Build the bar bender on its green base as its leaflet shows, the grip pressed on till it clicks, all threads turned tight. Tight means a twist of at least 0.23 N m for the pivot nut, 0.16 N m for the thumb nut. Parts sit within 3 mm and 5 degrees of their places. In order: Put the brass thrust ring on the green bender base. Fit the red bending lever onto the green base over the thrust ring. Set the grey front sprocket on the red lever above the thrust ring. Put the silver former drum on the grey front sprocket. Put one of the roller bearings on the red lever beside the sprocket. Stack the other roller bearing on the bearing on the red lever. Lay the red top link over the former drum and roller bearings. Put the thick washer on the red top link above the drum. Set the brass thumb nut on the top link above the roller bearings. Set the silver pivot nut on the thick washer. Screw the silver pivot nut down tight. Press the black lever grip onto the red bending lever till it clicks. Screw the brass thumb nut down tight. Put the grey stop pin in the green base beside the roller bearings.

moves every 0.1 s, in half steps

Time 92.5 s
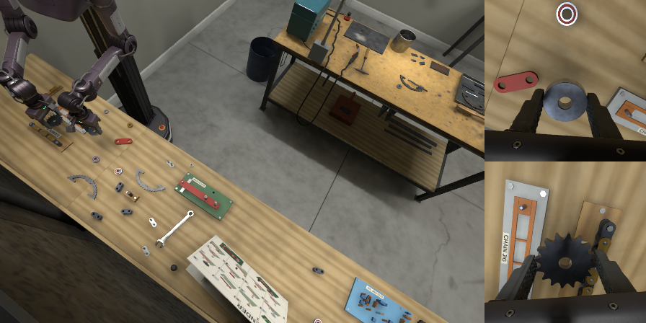C564 R311764417499600500474499403068e282704498 L356764405500600500402500518049e391705488

R592500575501506498500
R574500562501506498500
R555498547500506500500
R530498525
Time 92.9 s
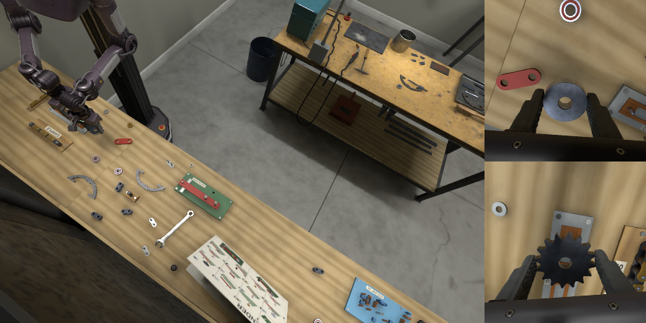C564 R328764430499600500470500405068e283705505 L357764405500600500402500518049e391705489

L499498502
hold
hold
hold
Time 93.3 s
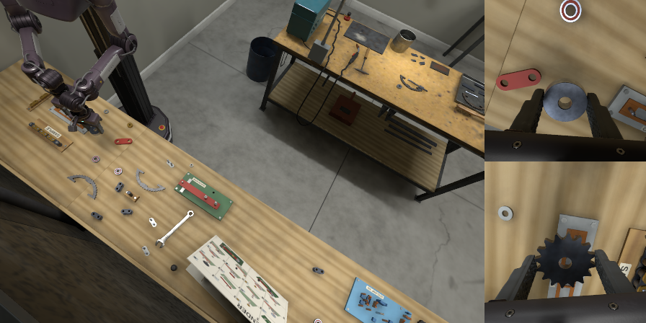C564 R329764431499600500469500405068e283705505 L357764405500600500402500518049e391705489

hold
L498498504
R499500502 L497498505
R497500501
hold
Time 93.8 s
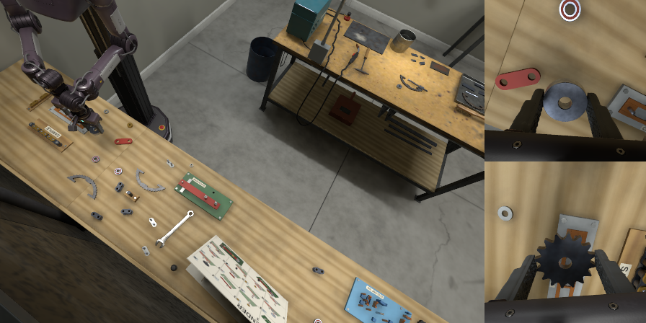C564 R329765431499600500469500405068e283705505 L357764406500600500402500518049e391705489

hold
hold
B498503499
B492510498
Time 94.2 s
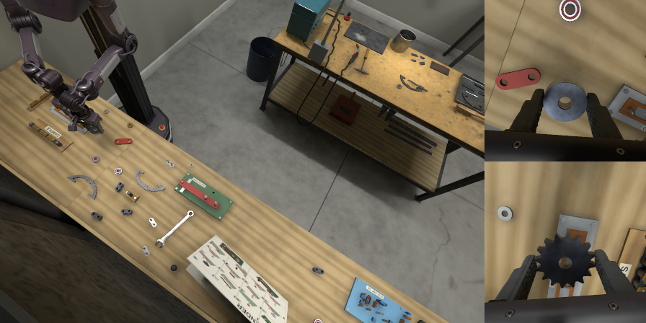C564 R329765431500600500469500405068e283705505 L357764406500600500402500518049e392705489

B483521496
B475531494
B469539492
B465545491
